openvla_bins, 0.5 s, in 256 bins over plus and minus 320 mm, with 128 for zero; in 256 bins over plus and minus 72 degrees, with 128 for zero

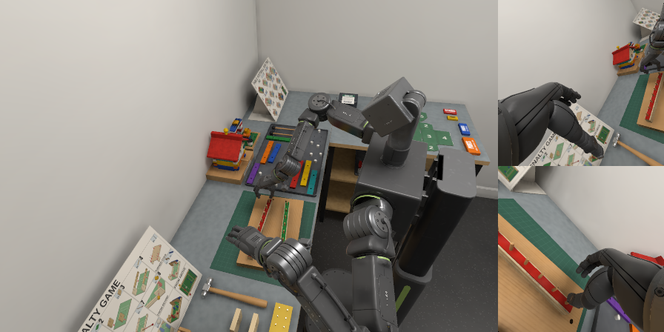R 69 130 1289, 5 74 67, -98 -10 18, 37, tips 12 15 104, 20 64 105, 6 64 105, -8 34 56, -18 32 50. L 1 210 772, -16 54 82, 62 70 -34, 81, tips 13 10 103, 18 -89 104, 3 -90 105, -11 -90 102, -24 -88 86. Base. Camera 1845, -7 -75 -66

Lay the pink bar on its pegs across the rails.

140 88 169 129 126 127 117 128 128 128 128 128 128 128 128 128 128 128 128 128 128 128 128 128 128 128 128 128 255 128 128 128 128 128 128 128 128 128 128 128 128 128 128 128 128 128 128
